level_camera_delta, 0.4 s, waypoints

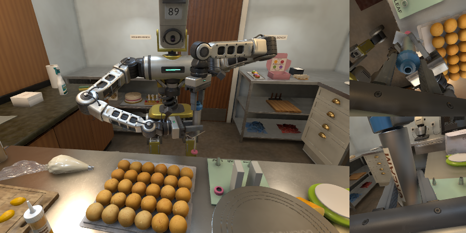R 101 371 681, 99 1 16, 16 0 -99, 33. L 90 280 680, -1 100 0, -65 0 -76, 39. Base. Camera 560, 0 44 90, 100 0 0

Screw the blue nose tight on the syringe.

R499500501500500499467 L501500499499595500461 B500500500
